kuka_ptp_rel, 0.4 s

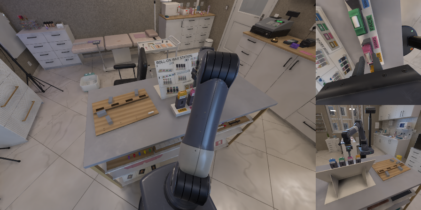R joints 34 44 57 0 79 56, 523 -307 1070, 0 0 -100, -100 -1 0, 25. Torso joints 551. Base. Head -18 48. Camera 16 127 1575, 64 -21 -74, -32 -95 0

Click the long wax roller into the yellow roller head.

PTP_REL {A1 -0.81, A2 -1.33, A3 -0.10, A4 -0.01, A5 1.42, A6 0.81}
